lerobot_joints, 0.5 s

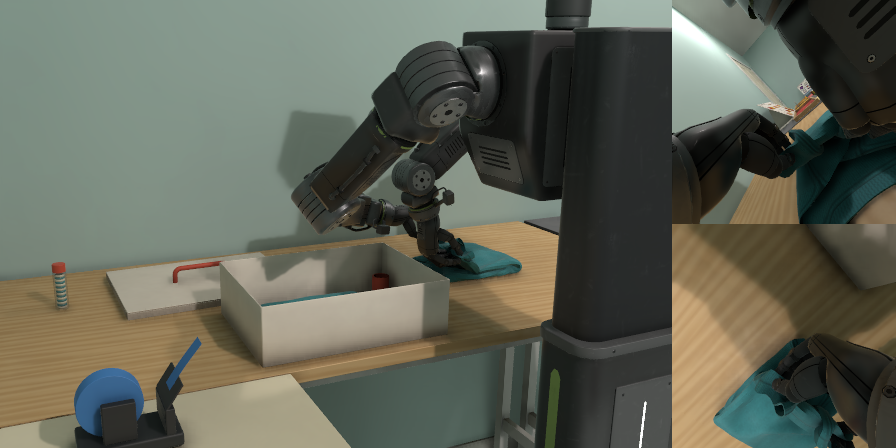R joints 89 -2 -128 88 90 -75 0, 395 -53 55, 0 -87 -50, 0 50 -87, 2, tips 13 34 103, 18 48 105, 3 48 105, -11 43 102, -23 45 92. L joints 44 20 -63 65 126 -50 -92, 510 -53 64, 0 -60 -80, 0 80 -60, 1, tips 14 -35 103, 18 -50 105, 3 -48 105, -10 -44 103, -23 -46 92. Torso joints 751. Base. Camera -817 755 492, 89 -39 -25, -40 -92 0
{"right_j1.pos": 89.2, "right_j2.pos": -1.7, "right_j3.pos": -128.2, "right_j4.pos": 88.2, "right_j5.pos": 90.5, "right_j6.pos": -74.7, "right_j7.pos": 0.1, "right_grip.pos": 2, "right_thumb_x.pos": 13.1, "right_thumb_y.pos": 33.5, "right_thumb_z.pos": 103.3, "right_index_x.pos": 17.8, "right_index_y.pos": 48.1, "right_index_z.pos": 104.8, "right_middle_x.pos": 3.5, "right_middle_y.pos": 48.0, "right_middle_z.pos": 104.9, "right_ring_x.pos": -10.7, "right_ring_y.pos": 43.4, "right_ring_z.pos": 102.4, "right_little_x.pos": -22.9, "right_little_y.pos": 44.6, "right_little_z.pos": 92.0, "left_j1.pos": 44.0, "left_j2.pos": 19.6, "left_j3.pos": -63.1, "left_j4.pos": 64.6, "left_j5.pos": 126.5, "left_j6.pos": -49.7, "left_j7.pos": -91.9, "left_grip.pos": 1, "left_thumb_x.pos": 13.7, "left_thumb_y.pos": -35.4, "left_thumb_z.pos": 102.5, "left_index_x.pos": 17.5, "left_index_y.pos": -49.7, "left_index_z.pos": 105.2, "left_middle_x.pos": 3.1, "left_middle_y.pos": -48.3, "left_middle_z.pos": 105.0, "left_ring_x.pos": -10.5, "left_ring_y.pos": -43.9, "left_ring_z.pos": 102.6, "left_little_x.pos": -23.4, "left_little_y.pos": -45.5, "left_little_z.pos": 92.0, "t1.pos": 751.2, "forward.pos": 0.0, "left.pos": 0.0, "turn_left.pos": 0.0}

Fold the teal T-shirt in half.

{"right_j1.pos": 88.1, "right_j2.pos": -1.4, "right_j3.pos": -126.7, "right_j4.pos": 88.1, "right_j5.pos": 89.2, "right_j6.pos": -76.2, "right_j7.pos": 0.5, "right_grip.pos": 0, "right_thumb_x.pos": 14.6, "right_thumb_y.pos": 46.4, "right_thumb_z.pos": 98.1, "right_index_x.pos": 17.2, "right_index_y.pos": 40.6, "right_index_z.pos": 102.0, "right_middle_x.pos": 3.2, "right_middle_y.pos": 44.2, "right_middle_z.pos": 103.0, "right_ring_x.pos": -10.6, "right_ring_y.pos": 43.5, "right_ring_z.pos": 102.1, "right_little_x.pos": -22.8, "right_little_y.pos": 44.5, "right_little_z.pos": 92.0, "left_j1.pos": 43.7, "left_j2.pos": 20.6, "left_j3.pos": -63.0, "left_j4.pos": 65.7, "left_j5.pos": 126.6, "left_j6.pos": -49.7, "left_j7.pos": -91.8, "left_grip.pos": 0, "left_thumb_x.pos": 13.9, "left_thumb_y.pos": -45.7, "left_thumb_z.pos": 98.7, "left_index_x.pos": 16.8, "left_index_y.pos": -41.3, "left_index_z.pos": 102.1, "left_middle_x.pos": 3.3, "left_middle_y.pos": -44.8, "left_middle_z.pos": 103.5, "left_ring_x.pos": -10.4, "left_ring_y.pos": -44.2, "left_ring_z.pos": 102.4, "left_little_x.pos": -22.6, "left_little_y.pos": -45.8, "left_little_z.pos": 91.9, "t1.pos": 750.7, "forward.pos": 0.0, "left.pos": 0.1, "turn_left.pos": 0.0}
